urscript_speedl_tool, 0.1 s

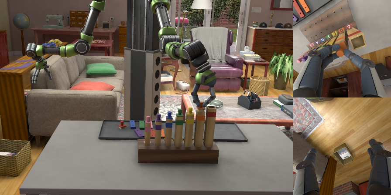R -729 607 2234, 0 100 0, -53 0 -85, 126, tips 0 -75 146, 12 74 147, -12 74 147. L 256 446 1329, -5 100 1, 88 5 -47, 7, tips 0 11 145, 12 -14 146, -12 -12 146. Base. Camera 722, 1 31 95, 100 -3 0

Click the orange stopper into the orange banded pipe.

speedl(in_tool([0.000, 0.000, 0.000, 0.00, 0.00, 0.00]), a=5) # right
rq_move(0) # right
set_thumb([0.000, 0.000, 0.000]) # right
set_index([0.000, 0.000, 0.000]) # right
set_middle([0.000, 0.000, 0.000]) # right
speedl(in_tool([0.001, -0.001, 0.007, 0.00, 0.00, 0.00]), a=5) # left
rq_move(255) # left
set_thumb([0.000, 0.000, 0.000]) # left
set_index([0.000, 0.000, 0.000]) # left
set_middle([0.000, 0.000, 0.000]) # left
set_base([0.000, 0.000, 0.00])
